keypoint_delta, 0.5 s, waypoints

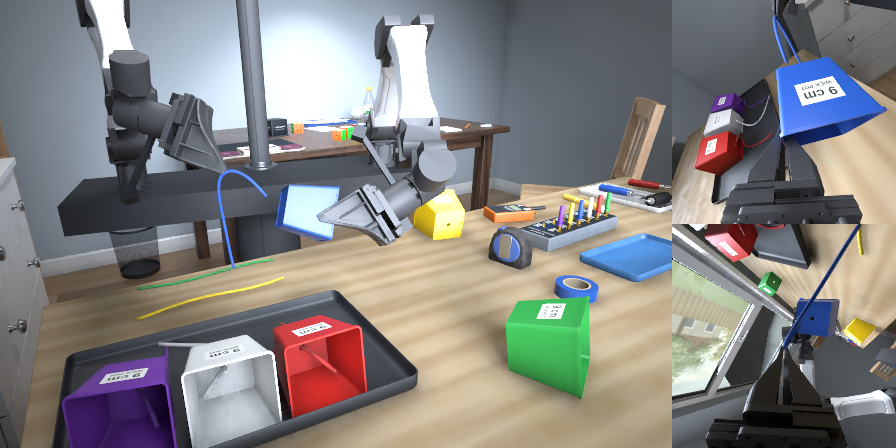R -189 154 701, 93 26 -27, 14 42 90, 2. L -25 231 689, -85 41 -34, -16 41 90, 1. Camera 364, -1 34 94, 100 3 0

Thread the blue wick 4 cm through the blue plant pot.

R500500500501502504499498496 L515518504479454510479459518
